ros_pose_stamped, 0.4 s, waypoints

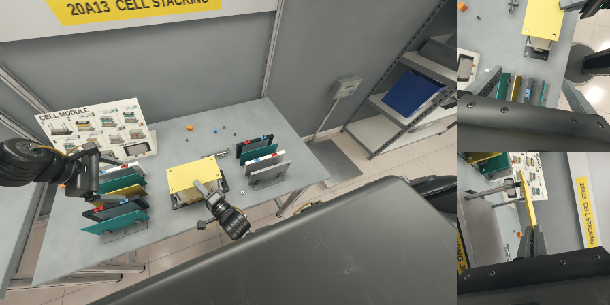R 416 -9 1022, 92 40 0, 0 0 100, 3. L 456 209 1138, 12 -43 -90, -99 2 -14, 110. Base. Camera 119 -26 1602, 55 -21 -81, -35 -94 0
right_pose: {position: {x: 0.4161, y: -0.0089, z: 1.0216}, orientation: {x: 0.388, y: 0.591, z: 0.592, w: 0.387}}
right_gripper: {position: 0.0031}
left_pose: {position: {x: 0.4556, y: 0.2094, z: 1.1383}, orientation: {x: 0.671, y: -0.705, z: 0.202, w: 0.106}}
left_gripper: {position: 0.1100}
base: {forward: 0.0000, left: 0.0000, turn_left: 0.000}

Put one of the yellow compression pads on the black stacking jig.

right_pose: {position: {x: 0.4165, y: -0.0087, z: 1.0147}, orientation: {x: 0.387, y: 0.590, z: 0.593, w: 0.387}}
right_gripper: {position: 0.0000}
left_pose: {position: {x: 0.4556, y: 0.2093, z: 1.1383}, orientation: {x: 0.671, y: -0.705, z: 0.202, w: 0.106}}
